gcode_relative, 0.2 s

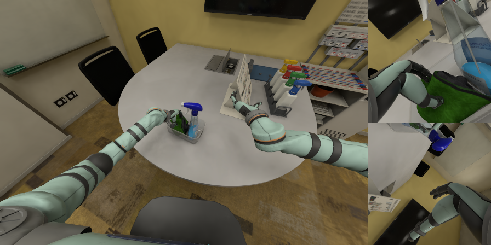R 525 -208 328, 88 -47 -10, 47 88 0, 81, tips 13 -11 103, 18 89 104, 3 89 105. L 593 88 84, 13 -28 -95, -91 35 -22, 46, tips 13 -10 104, 18 -68 105, 3 -68 105. Base. Head 5 46. Camera 116 7 657, 63 7 -78, 9 -100 -1

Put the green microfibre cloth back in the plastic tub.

T2 G91 G1 X0.7 Y2.0 Z15.1 A0.0 B0.0 C0.0 S45.5
